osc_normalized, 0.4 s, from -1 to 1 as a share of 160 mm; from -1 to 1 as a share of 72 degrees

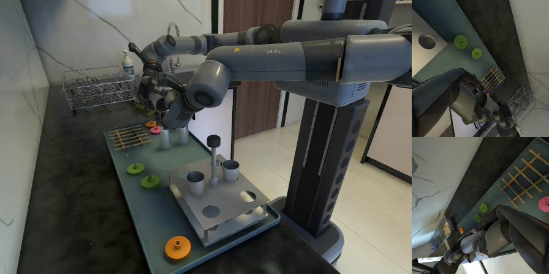R 600 -194 198, 11 99 -3, 51 -8 -86, 19, tips 16 28 124, 25 63 124, 6 65 124, -14 43 56. L 607 -117 196, -9 -100 1, -24 3 97, 45, tips 17 -16 124, 26 -77 125, 6 -77 124, -13 -40 67. Base. Camera 852 462 428, -49 -73 -48, -82 57 -2

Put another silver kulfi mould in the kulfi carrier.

[0.000, 0.000, 0.000, 0.000, 0.000, 0.000, 0.90, 0.000, 0.000, 0.000, 0.000, 0.000, 0.000, 0.000, 0.000, 0.000, 0.000, 0.000, 0.000, -0.006, -0.023, -0.001, 0.000, 0.000, 0.000, 0.35, 0.000, -0.029, 0.000, -0.004, 0.039, 0.000, 0.000, 0.039, 0.000, 0.000, 0.000, 0.000, 0.000, 0.000, 0.000]
